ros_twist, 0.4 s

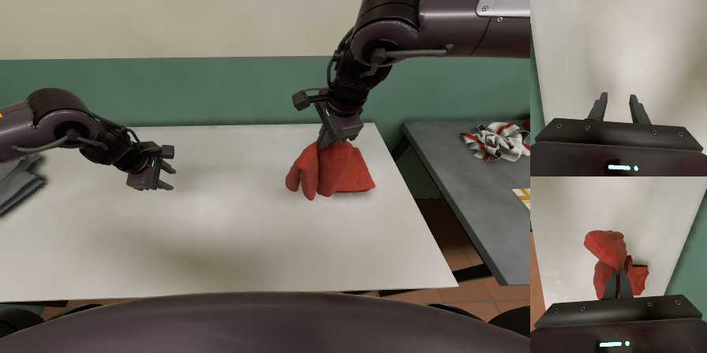R 485 -142 284, 17 3 -98, 95 27 17, 4. L 457 276 162, 26 -14 -96, -97 -1 -26, 40. Base. Head 0 54. Camera 128 1 637, 58 0 -81, 0 -100 0

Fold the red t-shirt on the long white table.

right_twist: {linear: {x: 0.030, y: 0.029, z: -0.001}, angular: {x: -0.16, y: -0.05, z: 0.62}}
right_gripper: {position: 0.001}
left_twist: {linear: {x: 0.001, y: 0.001, z: -0.001}, angular: {x: 0.00, y: 0.00, z: 0.00}}
left_gripper: {position: 0.040}
cmd_vel: {linear: {x: 0.000, y: 0.000}, angular: {z: 0.000}}
head: {pan: 0.00, tilt: 0.00}
